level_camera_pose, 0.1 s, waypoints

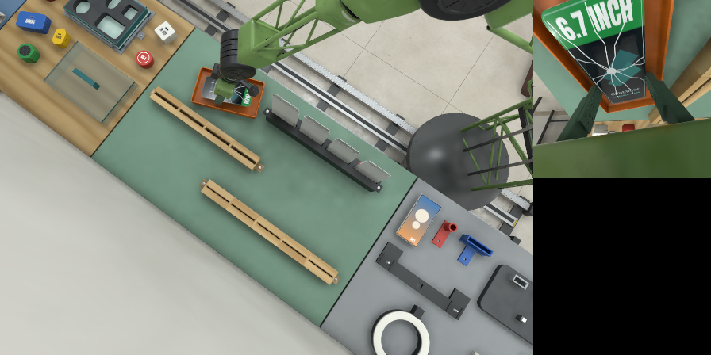R -140 898 400, -31 95 8, -25 0 -97, 73. Base. Camera 1722, 0 99 13, 100 0 0
R465724350469595508475500403073 B500500500

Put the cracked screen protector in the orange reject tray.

R465726350469595508474499403066 B501500500
